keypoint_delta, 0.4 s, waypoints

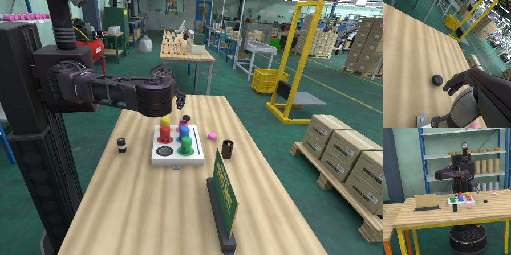R -50 386 862, 0 100 -1, 62 0 78, 48, tips 13 9 104, 20 69 105, 5 69 105, -8 33 53, -18 33 48. Base. Camera 1343, 3 48 88, 100 -7 0

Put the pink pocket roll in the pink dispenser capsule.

R419504628509501490491501513t500500500m500500500r500500502l500500502 B500500500
